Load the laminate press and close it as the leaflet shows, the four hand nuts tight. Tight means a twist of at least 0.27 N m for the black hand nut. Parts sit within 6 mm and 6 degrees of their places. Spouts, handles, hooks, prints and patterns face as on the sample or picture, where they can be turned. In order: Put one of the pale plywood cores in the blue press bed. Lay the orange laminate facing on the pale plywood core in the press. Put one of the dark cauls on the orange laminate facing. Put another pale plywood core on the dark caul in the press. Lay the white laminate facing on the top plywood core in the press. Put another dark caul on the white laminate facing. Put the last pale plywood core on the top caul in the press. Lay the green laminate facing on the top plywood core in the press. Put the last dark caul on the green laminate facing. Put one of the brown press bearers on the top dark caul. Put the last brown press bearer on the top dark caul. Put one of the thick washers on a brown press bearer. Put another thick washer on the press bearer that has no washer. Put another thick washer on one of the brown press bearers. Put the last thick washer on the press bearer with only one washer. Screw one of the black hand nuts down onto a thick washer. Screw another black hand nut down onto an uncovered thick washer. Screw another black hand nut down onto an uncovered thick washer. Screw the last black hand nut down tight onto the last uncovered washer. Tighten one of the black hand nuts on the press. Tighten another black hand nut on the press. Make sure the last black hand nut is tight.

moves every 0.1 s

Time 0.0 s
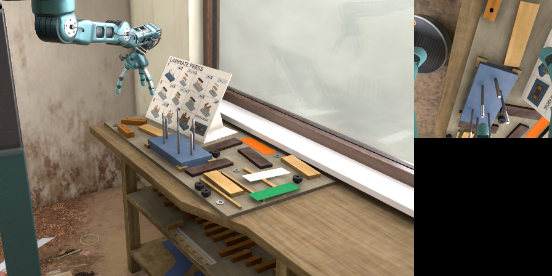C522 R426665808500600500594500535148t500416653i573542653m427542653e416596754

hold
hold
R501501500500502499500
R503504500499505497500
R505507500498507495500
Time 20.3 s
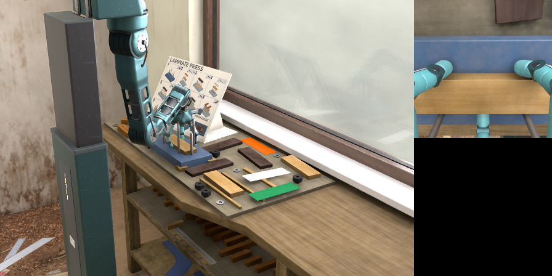C522 R473715778500600500503500400086t500449653i546527652m457525652e443675704

Rt500502500i499499500m501499500
Rt500505500i492496500m506496500
Rt500509499i487493499m511494499
Rt500507499i490494499
Rt500505499
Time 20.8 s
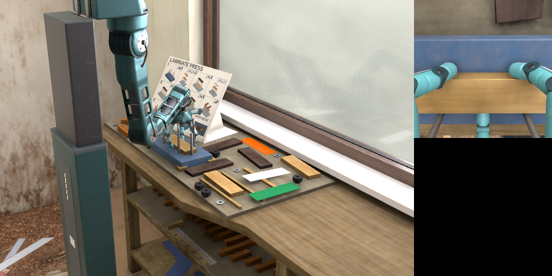C522 R473715778500600500503500400075t500455652i539522652m459524652e443675704

R500499500t500498500i502501500m502499500
R500495500
R500486500
R500468500m503498500
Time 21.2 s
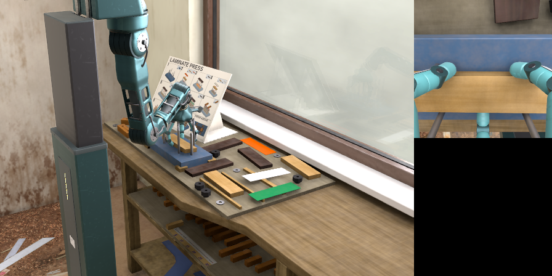C522 R473711778500600500503500400078t500453652i541523652m459524652e443675705

R500453500
R500448500t500497500i502501500m498501500
R499448500
R499448500
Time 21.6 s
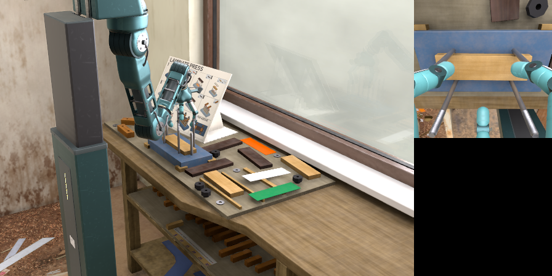C522 R473689778500600501503501400080t500451652i542524652m459524652e447673713

R504450501t500505500i496498500m505497499
R518456504501500500500t500509499i491495499m511494498
R531463507503500499500t500503500i497499500m502499500
R542472510t500504501i495497501m503498501
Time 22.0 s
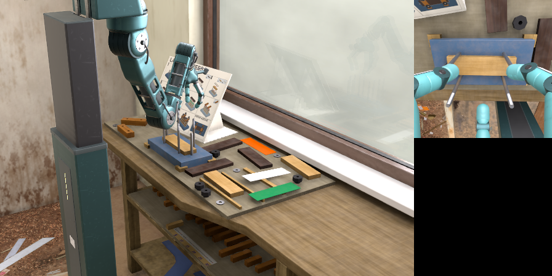C522 R482671780502600504503504400068t500457652i537521652m464521652e457667725

R548479511t500508501i493496501m505497501
R551483511499500500500t500511501i490494501m510494501
R552485512499501500500t500512500i490494500m510494500
R551487513498501500500t500512500i489494500m510494500
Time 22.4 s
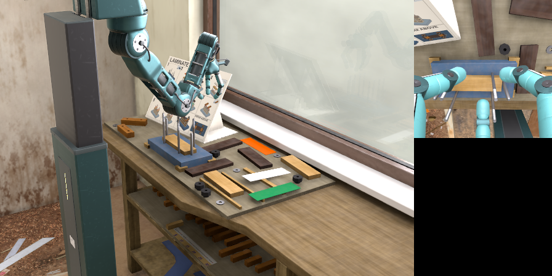C522 R503664785501600502502502400046t500468653i527516653m473516653e472657733

R551489512498501501500t500505498i495497498m505497498
R552489512t500501500i499500500m501500500
R552490512t500501500i499500500m501500500
R552491512t500505499i494497499m505497499
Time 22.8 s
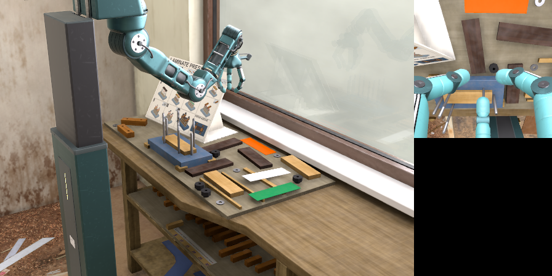C522 R525659790499600500501500400038t500473652i524514652m476514652e485644737

R552492513t500500501i500500501m500500501
R552493513t500501500i499500500m501500500
R550494512500501499500t500504499i496498498m504497498
R542495510t500501500i499500500m501500500
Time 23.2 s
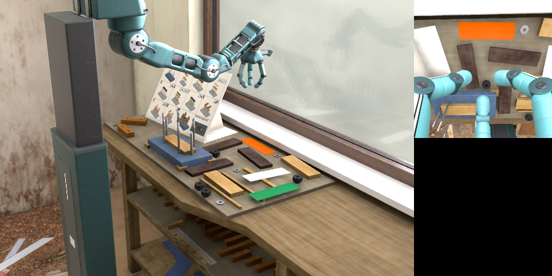C522 R547657795499600499501499400030t500476652i520512651m480512651e498626740

R533496508t500504498i495497498m505497498
R522498506t500498501i502501501m498501501
R513499504t500501500i499499500m501499500
R506499502t500504499i495497498m505497498
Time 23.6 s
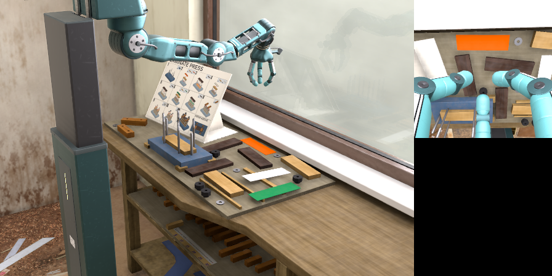C522 R555656797499600500501500400029t500477652i519511651m481511651e503612741

Rt500500501i501501501m499501501
hold
Rt500497501
hold
Rt500499500
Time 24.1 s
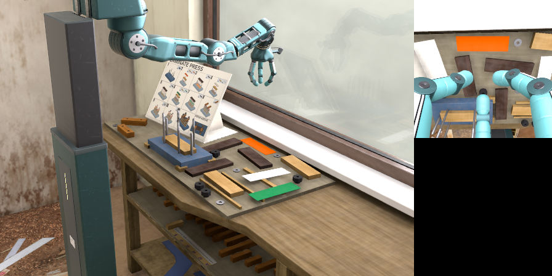C522 R555655797500600500501500400030t500476652i520512652m480512652e503611741

R499502500
R500506500e499507500
R500511500e500511500
R500515500e500516500
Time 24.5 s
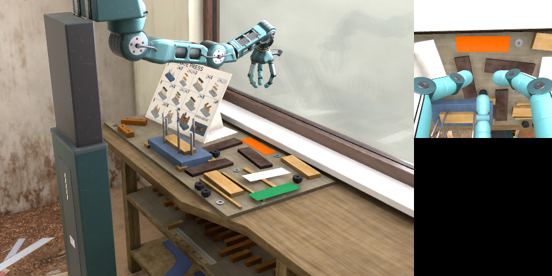C522 R555658797500600500501500400031t500476652i520512652m480512652e503614741

R500519501e500520500
R500524500e500524500
R500527500e500525500
R500529500e499526499
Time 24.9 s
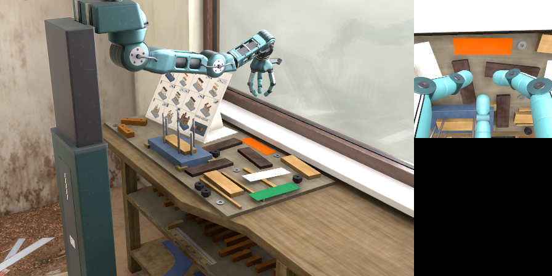C522 R555668797500600500501500400031t500476652i520512652m480512652e503624741

R500525500e499524500
R500523500e500524500
R500522500e500523500
R500523500e500523500
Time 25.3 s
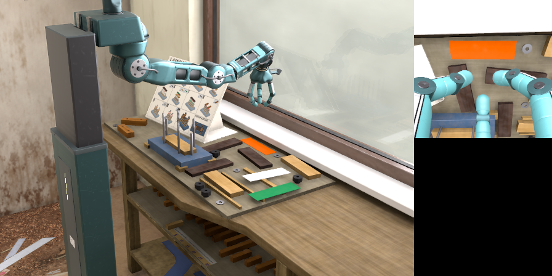C522 R555679797500600500501500400031t500476652i520512652m480512652e503634741

R500522500e500523500
R500522500e500523500
R500524500e500524500
R500524500e500524500
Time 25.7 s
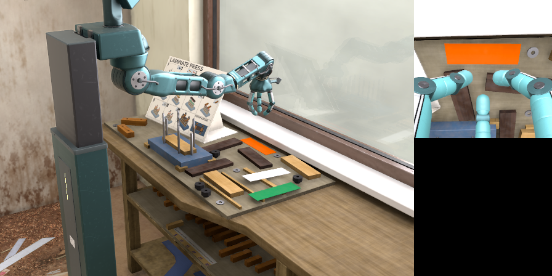C522 R555689797500600500501500400031t500476652i520512652m480512652e503644741

R500523500e500523500
R500523500e500523500
R500522500e500523500
R500522500e500523500
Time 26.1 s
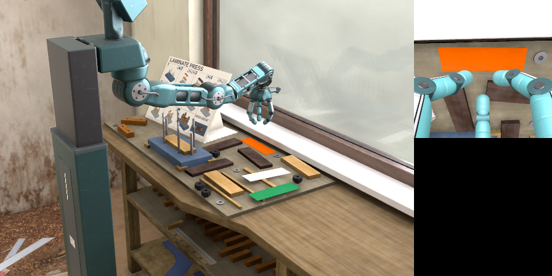C522 R555699797500600500501500400031t500476652i520512652m480512652e503654741

R500523500e500524500
R500523500e500524500
R500522500e500523500
R500521500e500523500
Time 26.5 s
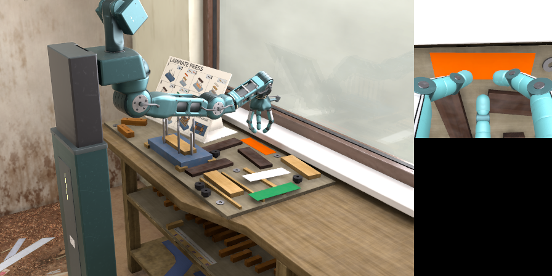C522 R555709797500600500501500400031t500476652i520512652m480512652e503664741

R500519500e500522500
R500515500e500518500
R500509500e500511500
R500504500
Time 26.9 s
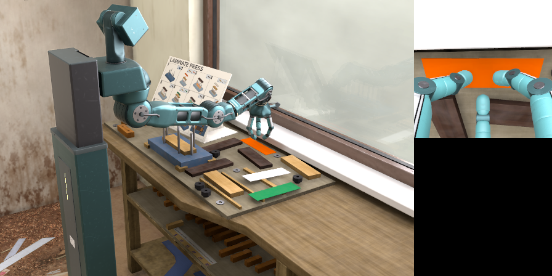C522 R555715797500600500501500400031t500476652i520512652m480512652e503671741

hold
hold
hold
R502513501
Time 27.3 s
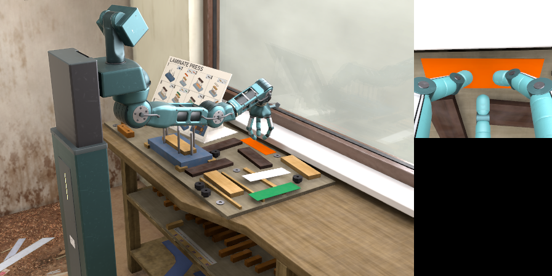C522 R555715797500600500501500400031t500476652i520512652m480512652e503671741

R504522502
R503521502
R501513501
R500507500
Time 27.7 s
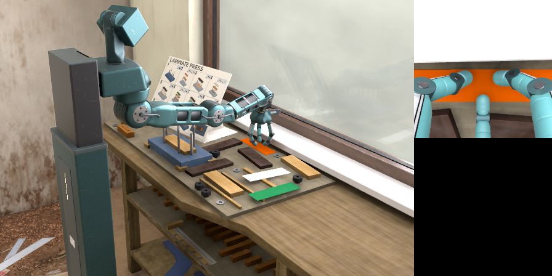C522 R556723798500600500501500400031t500476652i520512652m480512652e503670741

R500505500
hold
hold
R500504500i501501500
Rm499501500
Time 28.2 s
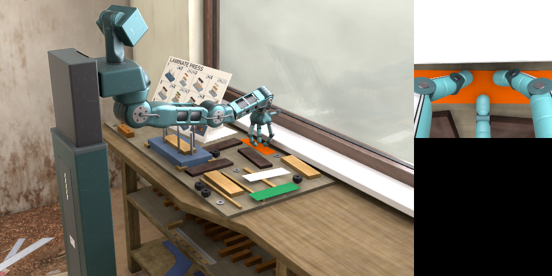C522 R556723798500600500501500400031t500476652i520512652m479512652e503671741

R498504499
R496504498m499501501
R494504496i501501501
R494504496
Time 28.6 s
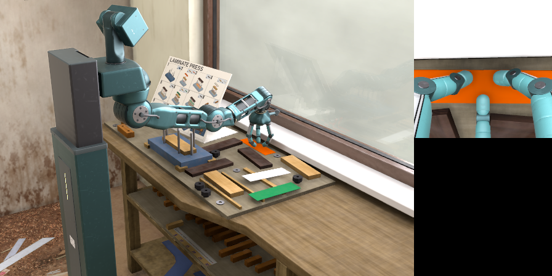C522 R555723797500600501501501400031t500476652i521512652m480512652e502675740

R495504497
R498503499m498501501
R499499500
R500495500t500497500i504502501m495503501
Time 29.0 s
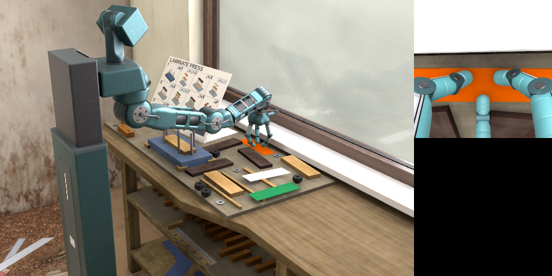C522 R554723796500600500501500400032t500476652i521512653m479512653e502677740

R501494500t500491500i509505500m490506500
R501495500t500486500i512507500m488507500
R501497501t500483500i514508500m486508500
R501498501t500486500i512507500m488507500
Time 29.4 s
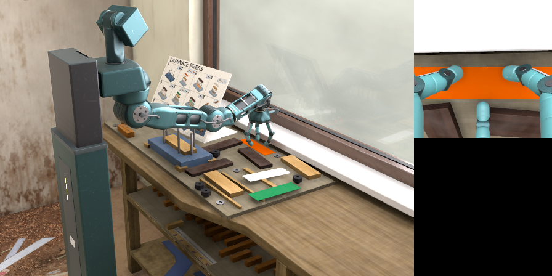C522 R554721797500600500501500400063t500460653i534520653m466520653e502675741

R501498501
R502498501
R502498501
R501498500
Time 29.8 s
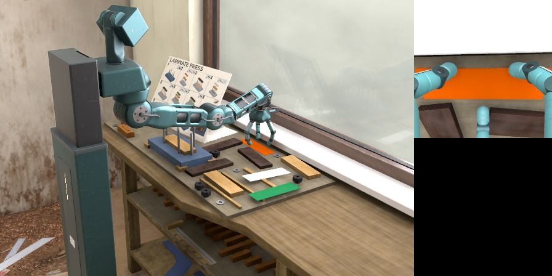C522 R555720797500600500501500400075t500454653i540523653m460523653e503673741

hold
hold
hold
R501504501500501500500
R501508501
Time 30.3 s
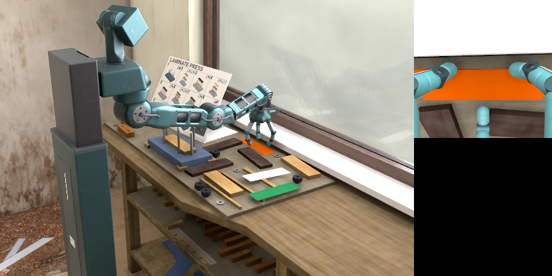C522 R555721797500600500500500400075t500454653i540523653m460523653e503673741

R501510501
R500510500
R500506500
hold
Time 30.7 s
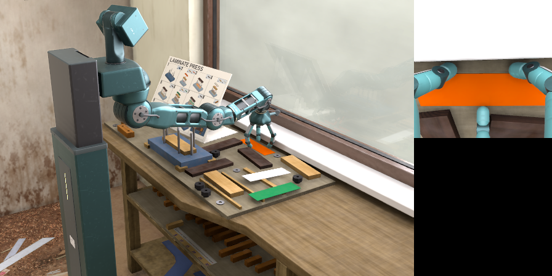C522 R555723797500600500500500400075t500454653i540523653m460523653e502673741

hold
R500504500499500500500
Rt500503500i498499500m502499500
Rt500509500i493496500m507496500
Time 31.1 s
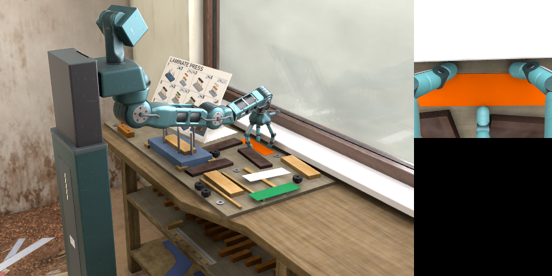C522 R555723797500600499500499400074t500455653i540523653m460523652e502672741

Rt500512500i489494500m510494500
Rt500512500m510494500
Rt500512500i489494500m510494500
Rt500510500i498499500m501499500
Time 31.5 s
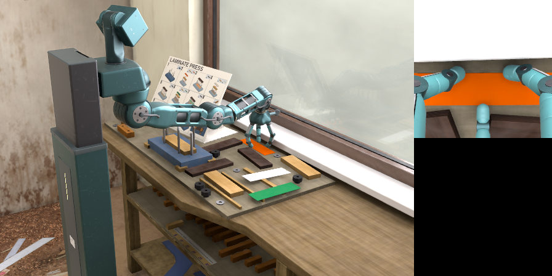C522 R556723797500600499500499400059t500466654i532519654m463521653e503672741

Rt500504498i495497498m506497498
Rt500504497i493496497m510494497
R500505499
Rm510494498
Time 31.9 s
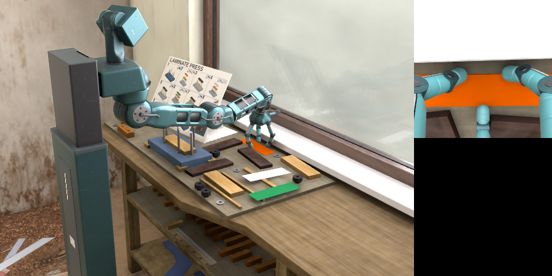C522 R556723797500600499500499400058t500468652i531518652m463522652e503672741

Rt500503499
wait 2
R500501499
R500498499
R500494500
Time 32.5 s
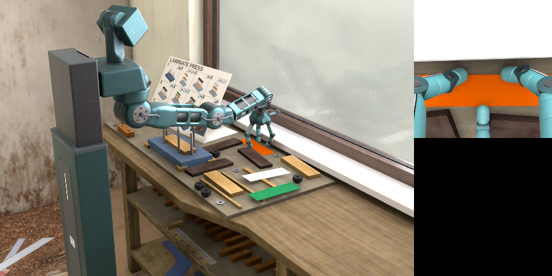C522 R555723797500600499500499400056t500469652i530517652m462522653e503672741

R500489500
R500486500
R500485500
R500490500
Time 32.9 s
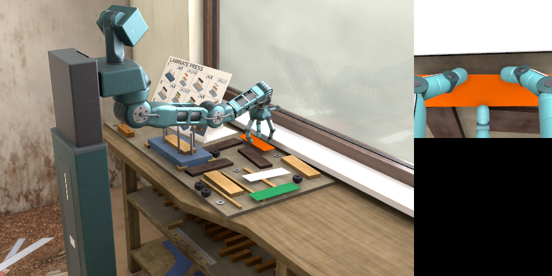C522 R555717797500600499500499400056t500469652i530517652m462522653e503671741

R500496500
hold
hold
hold
R500498500
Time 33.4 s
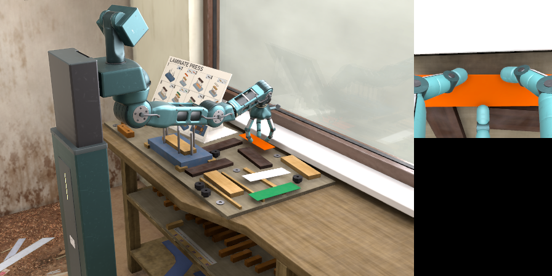C522 R555717797500600499500499400056t500469652i530517652m462522653e503671741

R500493500e500493500
R500488500e500487500
R500483500e500482500
R499479500e500480500
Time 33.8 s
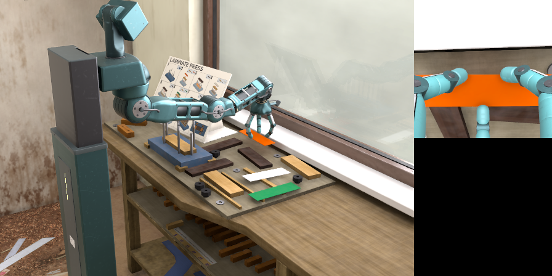C522 R556711797500600499500499400056t500469652i530517652m462522653e503666741

R500475500e500477500
R500474500e500477500
R500477499e500478500
R500478500e500478500
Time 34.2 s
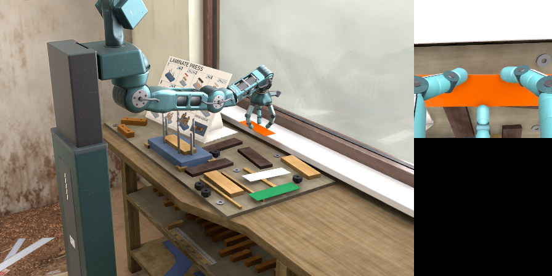C522 R555701797500600499500499400056t500469652i530517652m462522653e503656742

R500478500e500478500
R500478500e500478500
R500478500e500478500
R500478500e500478500
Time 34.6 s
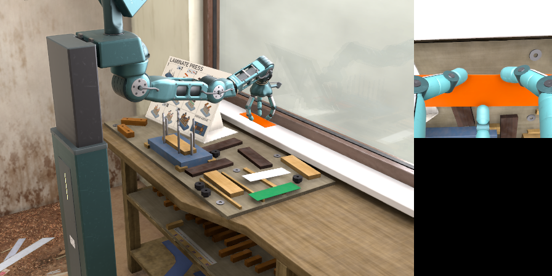C522 R555691797500600499500499400056t500469652i530517652m462522653e503647742

R500479500e500478500
R500477500e500477500
R500478500e500478500
R500478500e500478500
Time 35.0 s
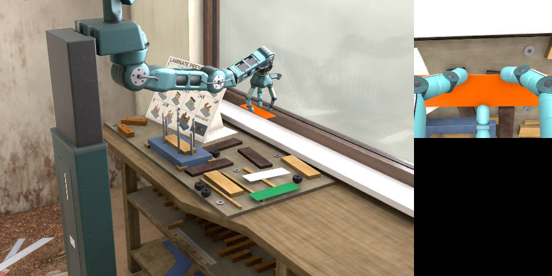C522 R555682797500600499500499400056t500469652i530517652m462522653e503637742

R500478500e500478500
R500478500e500478500
R500479500e500479500
R500480500e500480500
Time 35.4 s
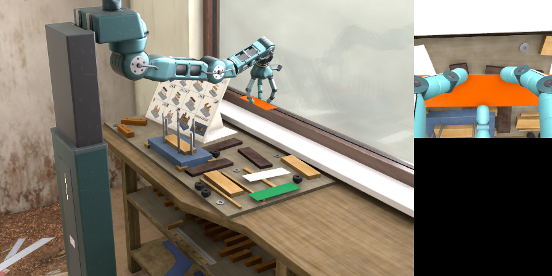C522 R556673797500600499500499400056t500469652i530517652m462522653e503628742

R500481500e500481500
R500480500e500480500
R500479500e500479500
R500480500e500480500
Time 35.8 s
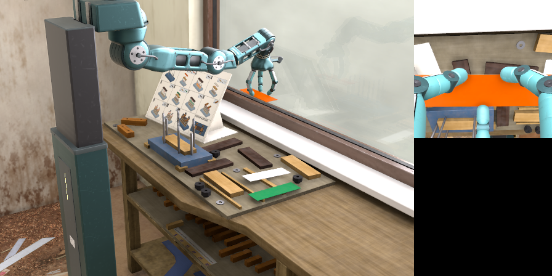C522 R556664797500600499500499400056t500469652i530517652m462522653e503619742

R499482499e500482500
R500484500e500481500
R500487500e500483500
R500492500e500489500
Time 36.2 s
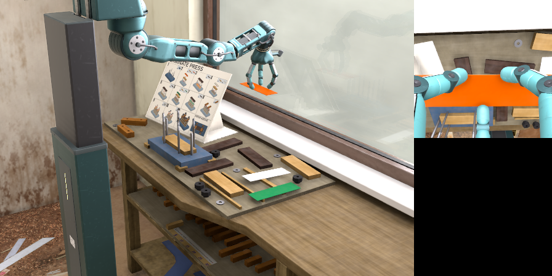C522 R556658797500600499500499400056t500469652i530517652m462522653e503612741

hold
hold
R500499500
hold
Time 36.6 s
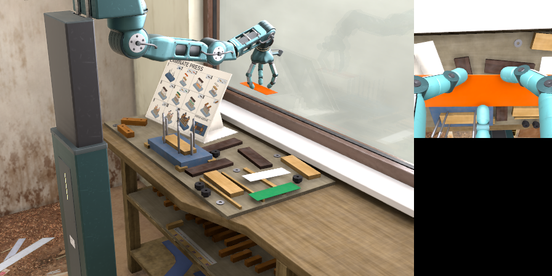C522 R556658797500600499500499400056t500469652i530517652m462522653e503611741

hold
R490500497
R478501495
R465504492
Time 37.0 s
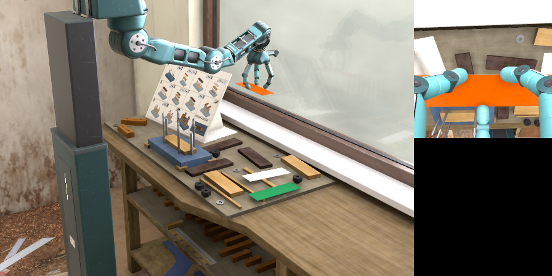C522 R550658796500600499500499400056t500469652i530517652m462522653e501619741

R457504490
R452505489
R452505488
R451507488
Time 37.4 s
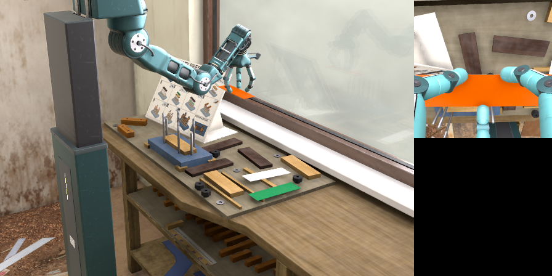C522 R530660791501600500500500400056t500469652i530517652m462522653e490638738

R451507488
R451507489500500501500
R451508489501500500500
R452509489501500500500
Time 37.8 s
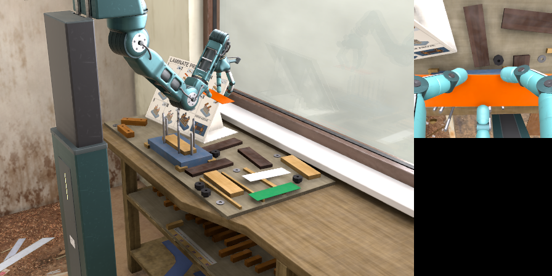C522 R509664786502600501500501400056t500469652i530517652m462522653e478652735

R452509489502500500500
R452510489
R452512489501500500500
R453514489
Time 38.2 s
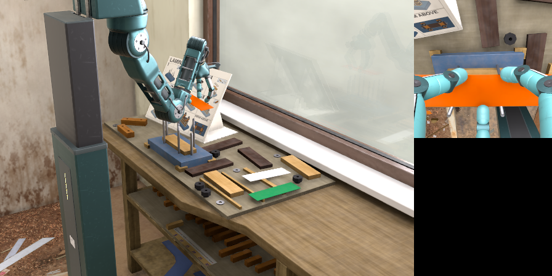C522 R489668781502600504500504400056t500469652i530517652m462522653e464662729

R455516490
R463517492499500501500
R473518494498501502500
R484515496497500502500
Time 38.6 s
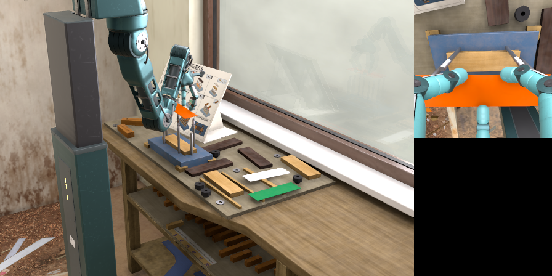C522 R474676778501600502499502400056t500469652i530517652m462522653e453668723

R493512498
R498507500499500501500
hold
hold
hold
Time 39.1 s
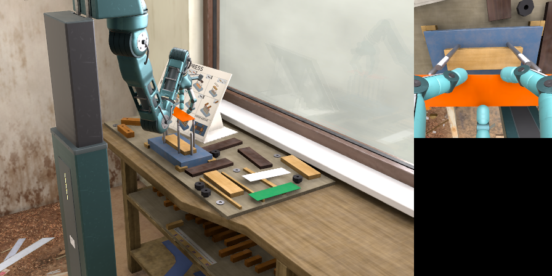C522 R473678778500600500499500400056t500469652i530517652m462522653e452669721

R501501500500498500500
R501504499500496500500
R501506499
R500507500
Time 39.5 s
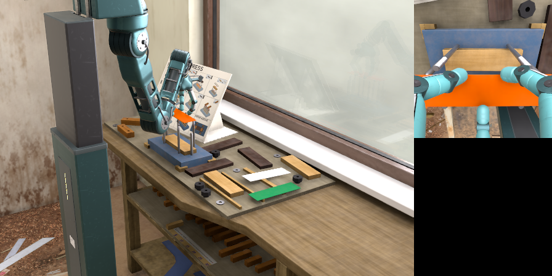C522 R473680778500600500503500400056t500469652i530517652m462522653e452670720

R500509500
R500512500
R500523500
R500533500
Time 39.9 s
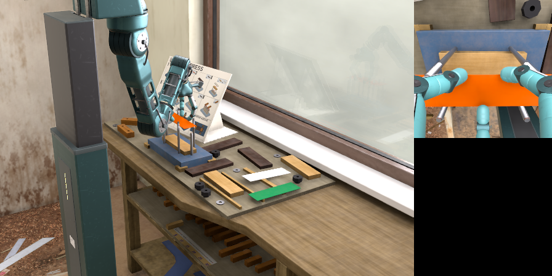C522 R473688778500600500503500400056t500469652i530517652m462522653e450671717

R500539499
R500539500
R500539500
R500537500
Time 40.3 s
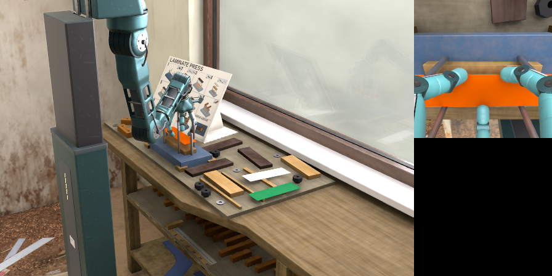C522 R473704778500600500503500400056t500469652i530517652m462522653e445674709

R500527500
R500514500
R500505500
hold
